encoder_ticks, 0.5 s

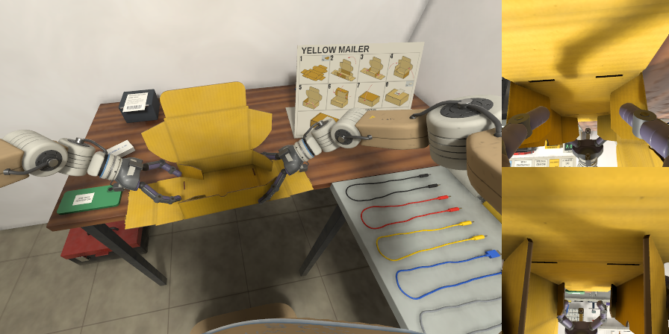R joints 78 27 -115 61 -16 42 -35, 484 -109 883, 1 79 -61, -100 1 0, 126, tips 0 -84 141, 0 76 145. L joints 82 29 -113 64 -24 41 -38, 488 121 909, 0 -77 -64, 100 -1 1, 67, tips 0 41 146, 0 -43 147. Torso joints 546. Base. Camera 96 -15 1411, 63 -12 -76, -19 -98 0
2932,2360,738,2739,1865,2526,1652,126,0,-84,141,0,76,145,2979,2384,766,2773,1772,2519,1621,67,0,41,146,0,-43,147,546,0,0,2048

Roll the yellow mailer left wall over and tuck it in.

2929,2352,733,2721,1866,2541,1647,126,0,-59,150,0,47,152,2959,2674,827,3107,1803,2267,1770,31,0,25,146,0,-20,147,547,0,0,2048
